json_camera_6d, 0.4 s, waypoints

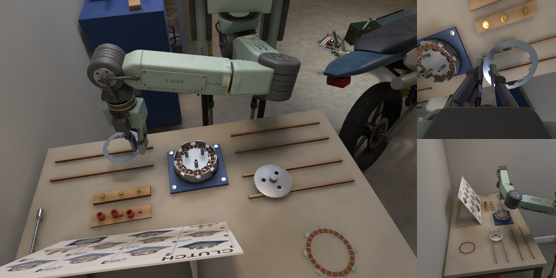R -190 14 698, 3 64 77, -99 -7 10, 13. Base. Camera 661, -4 -64 -77
{"arm": {"position": [-0.190, 0.014, 0.698], "rotation": [-0.121, 0.766, -0.632, -0.992, -0.072, 0.103], "gripper": 0.013}, "base": [0.000, 0.000, 0.000]}

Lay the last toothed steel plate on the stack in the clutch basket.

{"arm": {"position": [-0.044, 0.022, 0.686], "rotation": [-0.319, 0.736, -0.597, -0.947, -0.224, 0.229], "gripper": 0.009}, "base": [0.000, 0.000, 0.000]}
